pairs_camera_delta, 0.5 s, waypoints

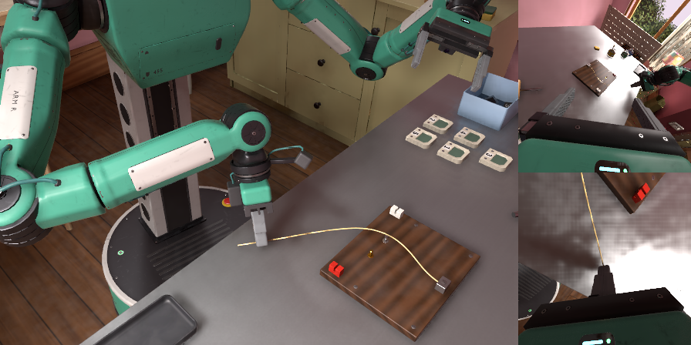R 4 118 861, 12 92 37, 12 35 -93, 0. L 353 -189 902, -36 87 -34, -93 -37 2, 110. Camera 667, 0 -77 -64

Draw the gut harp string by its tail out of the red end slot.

R: position x=+1 y=+0 z=+0 rotation rx=+0.0 ry=+0.0 rz=-0.1 grip=+22 | L: position x=+0 y=+0 z=+0
